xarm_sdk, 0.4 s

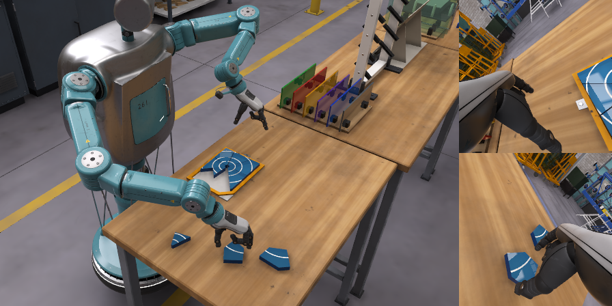R 651 -295 46, 0 0 -100, 89 45 0, 49, tips 15 3 124, 16 90 125, 6 44 75. L 447 197 104, 0 0 -100, -98 -22 0, 72, tips 15 12 123, 15 -105 124, 6 -44 74. Base. Camera 1034 -1046 1028, -38 69 -61, 87 50 3
right.set_servo_cartesian([650.7, -295.3, 46.1, -179.8, -0.1, 116.8])
right.set_gripper_position(430)
right.move_thumb(15.3, 3.4, 124.3)
right.move_index(15.6, 90.2, 125.2)
right.move_middle(6.1, 43.9, 74.7)
left.set_servo_cartesian([446.6, 196.8, 103.7, -179.9, 0.1, -77.2])
left.set_gripper_position(635)
left.move_thumb(15.4, 12.3, 123.0)
left.move_index(15.0, -105.1, 123.8)
left.move_middle(6.2, -43.7, 74.1)
base.move(0.0, 0.0, 0.0)

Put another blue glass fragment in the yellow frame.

right.set_servo_cartesian([650.7, -295.5, 41.0, -179.9, 0.1, 116.8])
left.set_servo_cartesian([446.6, 196.9, 103.8, -179.9, 0.1, -77.2])
left.set_gripper_position(638)
left.move_thumb(15.5, 12.4, 123.1)
left.move_index(15.0, -105.3, 123.7)
left.move_middle(6.2, -43.7, 73.6)
base.move(0.1, -0.1, 0.0)
